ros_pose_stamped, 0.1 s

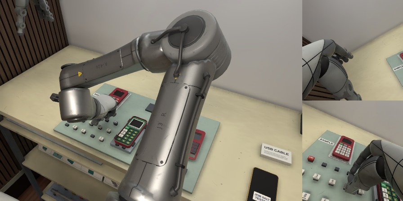R 529 39 48, 16 20 -97, 96 -26 11, 0, tips 18 41 122, 19 61 124, 7 47 75, -11 45 66. L 595 263 323, 0 0 -100, -100 0 0, 104, tips 9 10 133, 25 -112 135, 7 -113 135, -11 -113 131. Camera 25 -299 628, 73 23 -65, 32 -95 2
right_pose: {position: {x: 0.5286, y: 0.0385, z: 0.0476}, orientation: {x: -0.784, y: -0.607, z: -0.124, w: 0.029}}
right_gripper: {position: 0.0000}
right_thumb: {thumb_x: 0.0181, thumb_y: 0.0411, thumb_z: 0.1224}
right_index: {index_x: 0.0189, index_y: 0.0612, index_z: 0.1240}
right_middle: {middle_x: 0.0072, middle_y: 0.0473, middle_z: 0.0745}
right_ring: {ring_x: -0.0106, ring_y: 0.0446, ring_z: 0.0656}
left_pose: {position: {x: 0.5949, y: 0.2628, z: 0.3231}, orientation: {x: 0.707, y: -0.707, z: 0.000, w: 0.001}}
left_gripper: {position: 0.1037}
left_thumb: {thumb_x: 0.0088, thumb_y: 0.0099, thumb_z: 0.1331}
left_index: {index_x: 0.0249, index_y: -0.1125, index_z: 0.1348}
left_middle: {middle_x: 0.0065, middle_y: -0.1126, middle_z: 0.1353}
left_ring: {ring_x: -0.0113, ring_y: -0.1132, ring_z: 0.1313}

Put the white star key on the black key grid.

right_pose: {position: {x: 0.5111, y: 0.0096, z: 0.0498}, orientation: {x: -0.785, y: -0.607, z: -0.120, w: 0.033}}
right_thumb: {thumb_x: 0.0180, thumb_y: 0.0443, thumb_z: 0.1211}
right_index: {index_x: 0.0198, index_y: 0.0580, index_z: 0.1218}
right_middle: {middle_x: 0.0071, middle_y: 0.0472, middle_z: 0.0744}
right_ring: {ring_x: -0.0106, ring_y: 0.0446, ring_z: 0.0655}
left_pose: {position: {x: 0.5951, y: 0.2629, z: 0.3229}, orientation: {x: 0.707, y: -0.707, z: -0.001, w: 0.001}}
